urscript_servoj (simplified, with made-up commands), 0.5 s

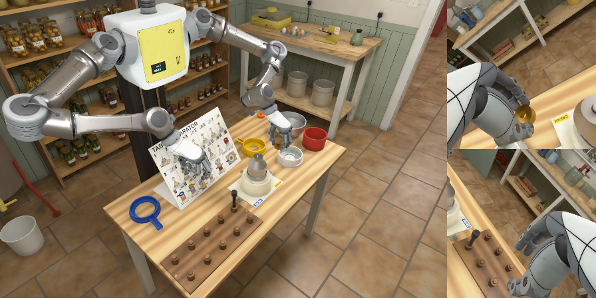R joints 49 75 -72 133 35 -52 61, 546 -233 281, 0 0 -100, 90 43 0, 48, tips 13 19 134, 25 83 135, 7 83 135, -11 43 71. L joints 46 52 -74 117 20 -76 90, 606 188 194, 0 0 -100, -99 -12 0, 26, tips 15 -29 134, 26 -71 135, 7 -72 135, -11 -47 60. Torso joints 869. Base. Camera 1123 -688 971, -54 56 -63, 72 69 -1
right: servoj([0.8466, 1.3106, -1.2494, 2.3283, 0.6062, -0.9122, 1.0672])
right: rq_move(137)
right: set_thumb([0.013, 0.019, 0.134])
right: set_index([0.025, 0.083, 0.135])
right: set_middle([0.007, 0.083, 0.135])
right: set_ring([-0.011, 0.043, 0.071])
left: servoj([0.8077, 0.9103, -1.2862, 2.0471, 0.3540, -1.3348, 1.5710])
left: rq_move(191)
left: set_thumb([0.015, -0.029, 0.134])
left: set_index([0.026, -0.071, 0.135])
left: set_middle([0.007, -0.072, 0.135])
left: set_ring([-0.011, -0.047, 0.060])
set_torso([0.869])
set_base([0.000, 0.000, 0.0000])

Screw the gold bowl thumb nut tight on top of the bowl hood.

right: servoj([0.8454, 1.3095, -1.2496, 2.3281, 0.6038, -0.9123, 1.0680])
right: rq_move(136)
right: set_thumb([0.013, 0.018, 0.134])
right: set_middle([0.007, 0.084, 0.135])
right: set_ring([-0.010, 0.044, 0.070])
left: servoj([0.8848, 0.7639, -1.3398, 2.1101, 0.3580, -1.4367, 1.5396])
left: rq_move(227)
left: set_thumb([0.015, -0.043, 0.131])
left: set_index([0.025, -0.064, 0.133])
left: set_middle([0.007, -0.065, 0.133])
left: set_ring([-0.011, -0.046, 0.061])
